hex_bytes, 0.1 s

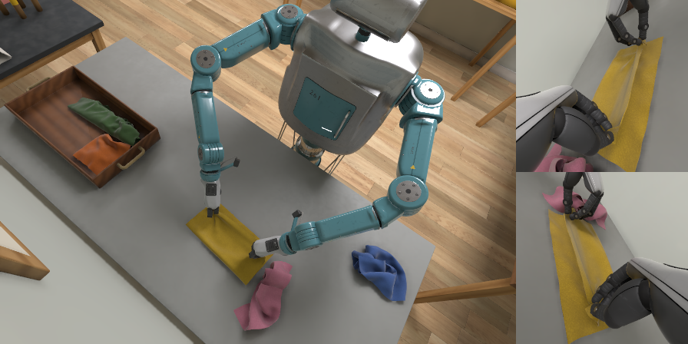R -43 950 363, 0 100 -1, 0 -1 -100, 0, tips 15 42 122, 21 55 124, 4 57 124. L 125 950 211, -2 100 0, 98 2 18, 0, tips 16 -42 122, 21 -57 124, 4 -56 124. Base. Camera 1792, 10 87 48, 99 -12 0

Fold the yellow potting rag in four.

8137E68158267FC7FFFFF80080080080080080080080080080F8138187DB7FE7FFFFF800800800800800800800800800800800800
